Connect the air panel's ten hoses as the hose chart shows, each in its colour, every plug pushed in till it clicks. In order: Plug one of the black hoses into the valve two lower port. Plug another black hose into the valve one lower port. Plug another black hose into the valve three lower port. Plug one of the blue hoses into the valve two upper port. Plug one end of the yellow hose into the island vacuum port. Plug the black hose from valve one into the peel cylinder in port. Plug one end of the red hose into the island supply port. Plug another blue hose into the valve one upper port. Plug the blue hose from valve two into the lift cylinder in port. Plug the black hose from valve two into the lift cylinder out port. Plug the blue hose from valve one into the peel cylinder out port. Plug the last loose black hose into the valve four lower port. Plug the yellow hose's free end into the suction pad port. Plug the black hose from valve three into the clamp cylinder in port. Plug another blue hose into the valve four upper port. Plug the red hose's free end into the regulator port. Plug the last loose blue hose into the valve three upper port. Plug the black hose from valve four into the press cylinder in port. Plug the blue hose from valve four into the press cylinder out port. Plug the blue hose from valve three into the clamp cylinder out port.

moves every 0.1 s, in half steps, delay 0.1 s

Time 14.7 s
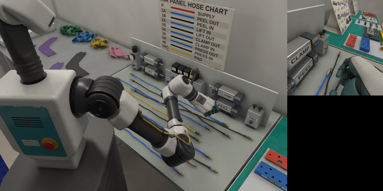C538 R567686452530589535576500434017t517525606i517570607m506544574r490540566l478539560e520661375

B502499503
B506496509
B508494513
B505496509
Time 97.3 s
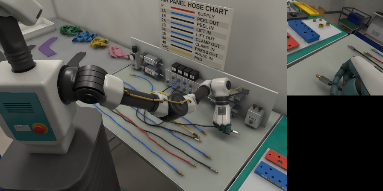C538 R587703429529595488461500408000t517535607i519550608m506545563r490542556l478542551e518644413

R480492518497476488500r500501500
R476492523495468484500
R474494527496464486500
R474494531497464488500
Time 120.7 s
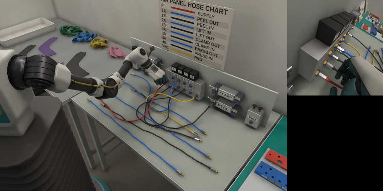C538 R511694525513598518581500442008t517531607i518564608m506543574r490540566l478539559e444653461

R427488530500462500500
R426504536500460500500
R428508535500460500500
R428510535500460500500
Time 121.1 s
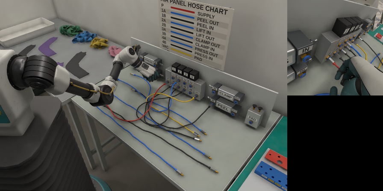C538 R497692531508598521594500466007t518531607i518563608m506543574r490540566l478539560e438660457

R428508535500462500500
R428508535501460502500
R428508535501460502500
R428506535500460500500
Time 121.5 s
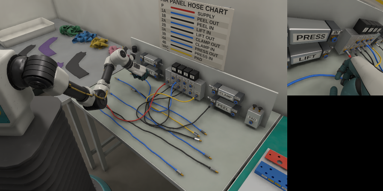C538 R482695539501598522600500493007t518531607i518563608m506543574r490540566l478539560e430665455

R426506536500460500500
R426508536500460500500
R428506535500460500500
R428506535500460500500
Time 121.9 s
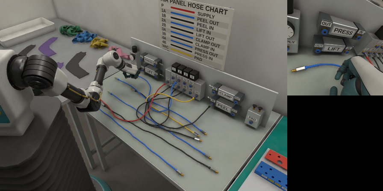C538 R467697547495598520598500522007t518531607i518563608m506543574r490540566l478539560e422668455

R429506534501462502500
R429512534501462502500
R433516532500464500500
R446518526500470500500
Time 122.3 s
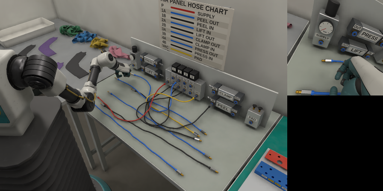C538 R452700554489598518588501548007t518531607i518563608m506543574r490540566l478539560e415668456

R462514517501480502500
R479508508501488502500
hold
hold
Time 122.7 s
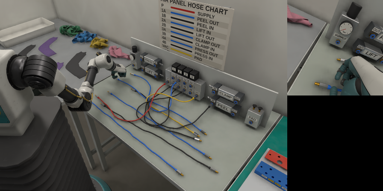C538 R445703557487598516581501559007t518531607i518563608m506543574r490540566l478539560e411668457

R499496498
hold
R497508499501500497500
R497532499501498497500
R496544498
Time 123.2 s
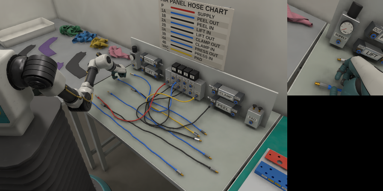C538 R445704557488598517581500559007t518531607i518563608m506543574r490540566l478539560e411668457

R498534497
R499518498502498499500
hold
hold
